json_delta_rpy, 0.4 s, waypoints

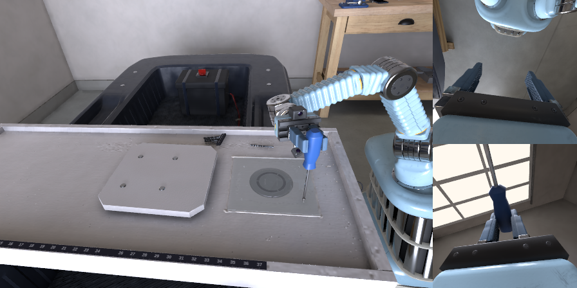R 451 -643 956, 96 21 20, -22 98 1, 28. L 311 -32 962, 0 0 -100, 0 100 0, 94. Camera 925 -758 1298, -80 -14 -59, -13 99 -7

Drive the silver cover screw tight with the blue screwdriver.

{"right": {"position": {"x": 0.9, "y": -1.7, "z": -6.6}, "rotation": {"roll": -0.2, "pitch": 1.0, "yaw": -16.0}, "grip": 0.00}, "left": {"position": {"x": 0.0, "y": 0.2, "z": 0.0}, "rotation": {"roll": -0.1, "pitch": -0.1, "yaw": 0.0}}}
